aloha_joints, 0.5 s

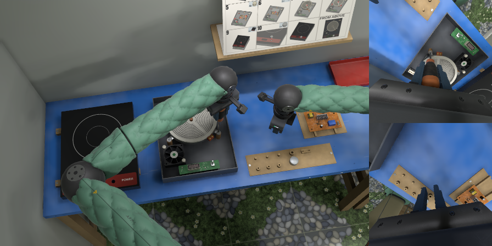R joints 65 43 -81 116 -111 90 23, 656 -121 117, 0 0 -100, 75 -66 0, 17. L joints 76 36 -84 108 78 -91 -92, 727 75 200, 0 0 -100, -31 95 0, 29. Torso joints 767. Base. Camera 105 317 1415, 46 -8 -89, -26 -96 -5
[1.329, 0.635, -1.464, 1.878, 1.370, -1.593, -1.601, 0.26, 1.130, 0.745, -1.415, 2.019, -1.931, 1.577, 0.404, 0.16, 0.767, 0.000, 0.000, 0.000]

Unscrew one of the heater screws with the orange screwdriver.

[1.263, 0.624, -1.387, 1.871, 1.327, -1.640, -0.489, 0.00, 1.130, 0.745, -1.415, 2.019, -1.932, 1.576, 0.404, 0.16, 0.768, 0.000, 0.000, 0.000]
